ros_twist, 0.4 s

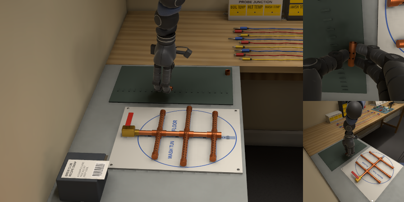R 846 -103 62, 12 -7 -99, -31 95 -11, 9, tips 0 -19 175, 15 13 177, -15 12 178. Base. Camera -17 1129 913, 51 -68 -52, -82 -57 -5

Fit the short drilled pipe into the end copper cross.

twist: {linear: {x: -0.040, y: -0.106, z: 0.012}, angular: {x: 0.70, y: -0.04, z: -0.80}}
gripper: {position: 0.000}
thumb: {thumb_x: 0.000, thumb_y: 0.000, thumb_z: 0.000}
index: {index_x: 0.000, index_y: 0.000, index_z: 0.000}
middle: {middle_x: 0.000, middle_y: 0.000, middle_z: 0.000}
cmd_vel: {linear: {x: 0.000, y: 0.000}, angular: {z: 0.002}}
